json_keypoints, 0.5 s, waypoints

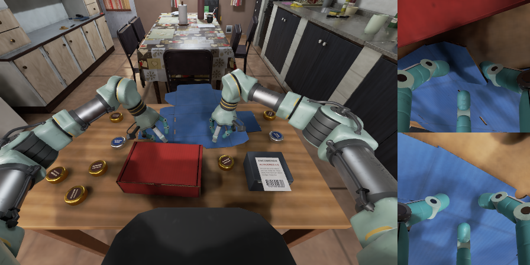R 582 -79 22, -1 15 -99, -8 98 15, 41, tips 0 -28 147, 25 14 147, -24 14 147. L 565 151 30, 3 -38 -92, -7 92 -38, 41, tips 0 29 146, 25 -14 147, -25 -14 147. Base. Head 0 45. Camera 109 1 517, 70 0 -71, 0 -100 0
{"right": {"points": [584.0, -97.9, 140.8, 584.8, -109.3, 17.5, 580.0, -49.5, 26.9], "thumb": [0.0, -28.4, 146.6], "index": [24.9, 14.2, 146.8], "middle": [-24.3, 14.0, 146.7]}, "left": {"points": [561.9, 196.4, 140.8, 562.7, 179.1, 18.2, 567.2, 122.6, 41.5], "thumb": [0.0, 29.0, 146.5], "index": [24.7, -14.1, 146.8], "middle": [-24.7, -14.2, 146.8]}, "base": [0.0, 0.0, 0.000], "head": [0.001, 0.785]}

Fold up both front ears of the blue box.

{"right": {"points": [583.8, -98.5, 136.8, 585.0, -110.2, 13.4, 580.1, -49.5, 23.1], "thumb": [0.0, -28.6, 146.7], "index": [25.2, 14.3, 146.9], "middle": [-25.0, 14.2, 146.9]}, "left": {"points": [566.4, 130.4, 186.8, 567.6, 115.3, 64.0, 572.0, 58.5, 86.2], "thumb": [0.0, 28.7, 147.1], "index": [25.1, -14.2, 146.9], "middle": [-25.1, -14.3, 146.9]}, "base": [0.1, -0.1, 0.000]}
